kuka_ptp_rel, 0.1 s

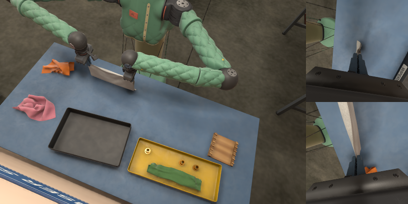R joints 103 49 -95 126 -75 90 -14, 582 -153 140, -11 0 -99, 99 1 -11, 3. L joints 93 46 -84 126 103 -96 -9, 579 126 140, -11 0 -99, 99 1 -11, 3. Torso joints 546. Base. Camera 1150 373 1089, -45 -8 -89, -35 93 9

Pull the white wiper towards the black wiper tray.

R: PTP_REL {A1 -0.68, A2 -0.53, A3 -0.16, A4 -1.76, A5 1.26, A6 0.57, A7 -1.17}
R: GRIP(5.0)
L: PTP_REL {A1 -0.68, A2 -0.24, A3 -0.11, A4 -1.57, A5 1.03, A6 -0.22, A7 -1.13}
L: GRIP(0.0)
